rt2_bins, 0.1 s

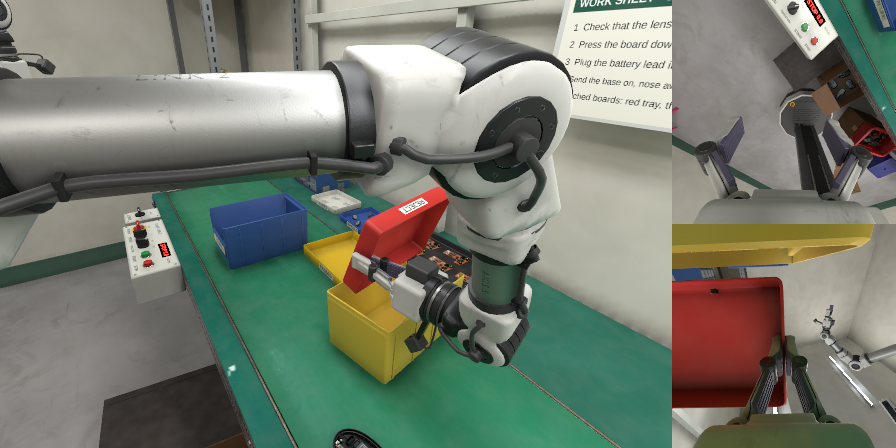R 494 -465 214, 52 85 3, -85 52 0, 2. L 564 247 374, 0 0 -100, 0 -100 0, 96. Camera -9 -546 531, 87 22 -44, 24 -97 -1

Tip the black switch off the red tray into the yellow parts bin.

0 126 126 127 135 122 128 255 128 128 128 128 128 128 0
